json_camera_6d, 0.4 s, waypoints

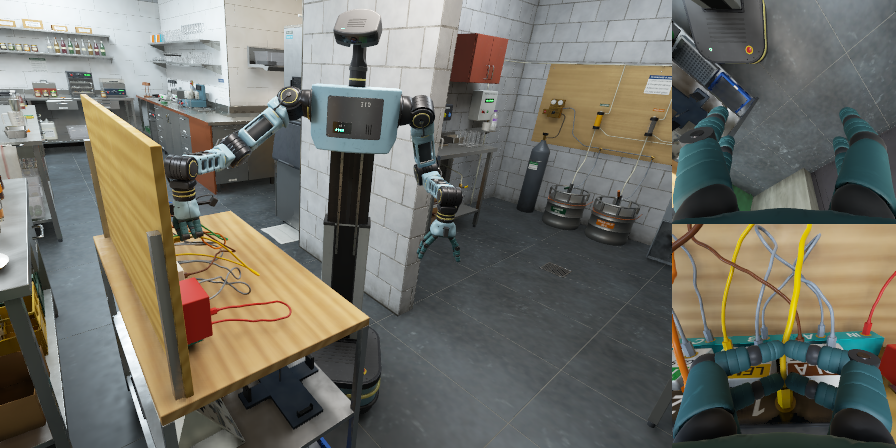R -431 51 1066, -6 92 39, 58 35 -73, 0, tips 19 -6 109, 19 7 109, -19 9 109, -19 -8 108. L 367 110 1304, -5 92 39, 100 8 -5, 112, tips 19 66 131, 19 -66 131, -19 -66 131, -19 66 131. Base. Camera 1540, 5 -92 -39
{"right": {"position": [-0.431, 0.051, 1.066], "rotation": [0.810, -0.177, 0.559, 0.583, 0.348, -0.734], "gripper": 0.000, "thumb": [0.019, -0.006, 0.109], "index": [0.019, 0.007, 0.109], "middle": [-0.019, 0.009, 0.109], "ring": [-0.019, -0.008, 0.108]}, "left": {"position": [0.367, 0.110, 1.304], "rotation": [0.073, -0.384, 0.920, 0.996, 0.078, -0.046], "gripper": 0.112, "thumb": [0.019, 0.066, 0.131], "index": [0.019, -0.066, 0.131], "middle": [-0.019, -0.066, 0.131], "ring": [-0.019, 0.066, 0.131]}, "base": [0.000, 0.000, 0.000]}

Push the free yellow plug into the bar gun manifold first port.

{"right": {"position": [-0.430, 0.054, 1.068], "rotation": [0.811, -0.189, 0.554, 0.583, 0.348, -0.734], "gripper": 0.000, "thumb": [0.019, 0.008, 0.095], "index": [0.019, -0.014, 0.086], "middle": [-0.019, -0.012, 0.087], "ring": [-0.019, 0.013, 0.087]}, "left": {"position": [0.364, 0.110, 1.301], "rotation": [0.073, -0.386, 0.920, 0.996, 0.077, -0.047], "gripper": 0.112, "thumb": [0.019, 0.066, 0.131], "index": [0.019, -0.066, 0.131], "middle": [-0.019, -0.066, 0.131], "ring": [-0.019, 0.066, 0.131]}, "base": [0.000, 0.000, 0.000]}
